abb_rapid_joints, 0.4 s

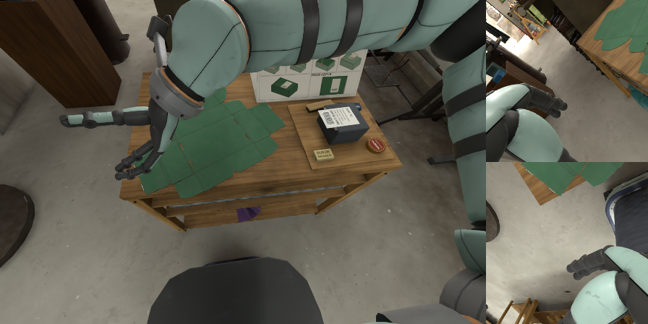R joints 116 44 -80 113 -58 42 -37, 361 151 318, -30 96 -2, -13 -6 -99, 81, tips 13 -10 103, 18 89 104, 3 90 105. L joints -48 74 78 132 114 -81 43, 344 449 262, 0 0 -100, -100 0 0, 81, tips 13 10 103, 18 -89 104, 3 -89 105. Torso joints 144. Base. Head -8 46. Camera 203 -9 533, 48 -10 -87, -13 -99 4
T_ROB_R: MoveAbsJ [115.6,44.3,-80.1,113.0,-57.9,41.9,-37.5], vmax, fine, tool0;
T_ROB_R: g_MoveTo 80.6;
T_ROB_R: Set_thumb [12.6,-10.4,103.3];
T_ROB_R: Set_index [17.8,89.0,104.3];
T_ROB_R: Set_middle [3.4,89.7,105.3];
T_ROB_L: MoveAbsJ [-47.9,74.1,78.2,132.0,114.4,-81.2,43.0], vmax, fine, tool0;
T_ROB_L: g_MoveTo 80.6;
T_ROB_L: Set_thumb [12.7,10.3,103.3];
T_ROB_L: Set_index [17.8,-89.0,104.3];
T_ROB_L: Set_middle [3.4,-89.5,105.3];
Set_torso [143.6];
Set_base [0.0,0.0,0.0];
Set_head [-7.9,46.0];

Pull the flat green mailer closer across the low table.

T_ROB_R: MoveAbsJ [97.4,49.4,-70.0,106.4,-17.3,10.2,-3.2], vmax, fine, tool0;
T_ROB_R: Set_thumb [12.6,-10.3,103.3];
T_ROB_R: Set_middle [3.4,89.6,105.3];
T_ROB_L: MoveAbsJ [-47.9,74.1,78.4,131.9,114.5,-81.3,43.0], vmax, fine, tool0;
Set_head [-7.8,45.9];
